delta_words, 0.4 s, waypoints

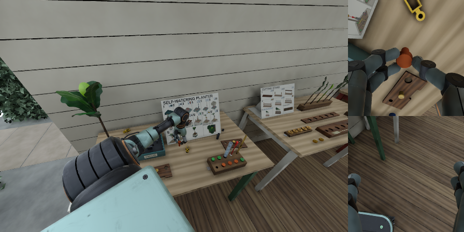R 351 653 -132, 58 63 52, 72 -10 -69, 126, tips 0 -75 146, 12 74 147, -12 74 147. L 39 668 550, 0 100 -1, 71 0 -71, 15, tips 0 16 145, 12 -17 146, -12 -15 146. Base. Head 53 39. Camera 1608, 0 63 78, 100 0 0

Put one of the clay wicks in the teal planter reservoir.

R right 0t500500500i500500500m500500500 L left 137 up 13 away 61 ccw 5 close 14t500492498i500507498m500506498
